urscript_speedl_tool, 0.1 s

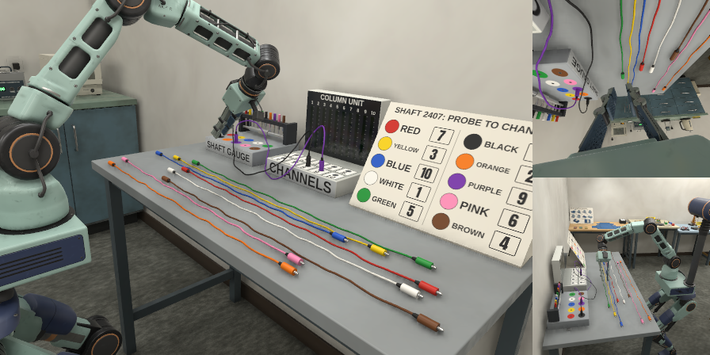R -128 260 1180, -46 73 50, -63 12 -77, 24. Base. Camera 402, 1 33 95, 100 -3 0

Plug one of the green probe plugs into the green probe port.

speedl(in_tool([0.019, 0.014, 0.232, 0.10, -0.45, 0.71]), a=5)
rq_move(211)
set_base([0.000, 0.000, 0.00])
